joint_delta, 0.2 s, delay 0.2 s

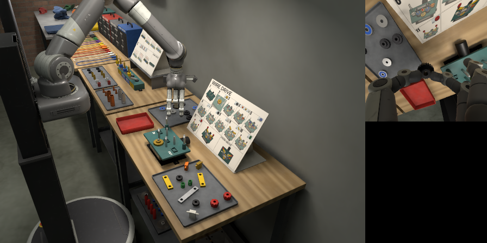R joints -27 43 -40 106 25 52 73, 589 -46 159, 0 -1 -100, -52 -85 1, 16, tips 0 -21 158, 30 95 175, 0 18 160, -30 107 171. Torso joints 867. Base. Camera -6 -1231 863, 40 75 -52, 89 -47 1

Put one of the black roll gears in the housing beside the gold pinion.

R594442502601506436369485t500510495i500500500m500485492r500500500 B500500500
